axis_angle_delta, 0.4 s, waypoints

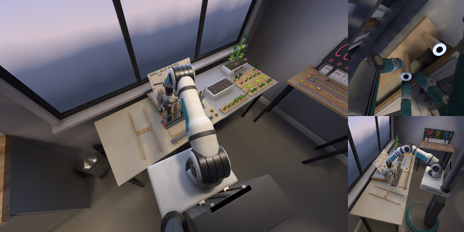R 682 -100 101, 0 0 -100, 100 0 0, 31, tips 0 -23 147, 113 -36 129, 14 19 147, -14 19 147, -111 -36 131. Base. Camera 9 158 1015, 50 -22 -83, -41 -91 0

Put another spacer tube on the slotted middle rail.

position: 0.0 0.0 -0.1; rotation: -0.07 -1.00 0.00 0.1; gripper: 2.3; thumb: 0.0 0.5 0.0; index: 0.1 0.0 0.0; middle: -0.3 -0.4 0.0; ring: 0.3 -0.4 0.0; little: -0.2 -0.1 -0.2
base: 0.1 0.0 0.0
